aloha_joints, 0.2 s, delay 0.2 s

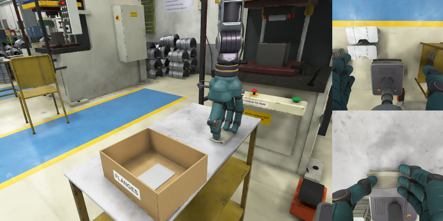R joints 87 43 4 120 58 -5 36, 93 -663 753, 0 0 -100, -100 -1 0, 60, tips 0 -45 232, 37 43 235, 0 43 234, -37 42 234. L joints -38 50 -28 101 4 38 105, 653 -5 1031, 0 0 -100, 0 -100 0, 202, tips 0 120 232, 37 -117 234, 0 -117 234, -37 -117 234. Torso joints 222. Camera 813 -346 1169, -70 -60 -39, -64 77 -4
[-0.664, 0.881, -0.496, 1.766, 0.071, 0.671, 1.824, 1.00, 0.000, 0.120, 0.232, 0.037, -0.117, 0.234, 0.000, -0.117, 0.234, -0.037, -0.117, 0.234, 1.516, 0.747, 0.069, 2.093, 1.021, -0.091, 0.627, 0.30, 0.000, -0.045, 0.232, 0.037, 0.043, 0.235, 0.000, 0.043, 0.234, -0.037, 0.042, 0.234, 0.222]

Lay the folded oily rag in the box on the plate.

[-0.665, 0.881, -0.496, 1.766, 0.071, 0.672, 1.825, 1.00, 0.000, 0.120, 0.232, 0.037, -0.117, 0.234, 0.000, -0.117, 0.234, -0.037, -0.117, 0.234, 1.523, 0.751, 0.078, 2.091, 1.017, -0.098, 0.629, 0.14, 0.000, -0.026, 0.230, 0.037, 0.034, 0.235, 0.000, 0.028, 0.232, -0.037, 0.034, 0.236, 0.222]
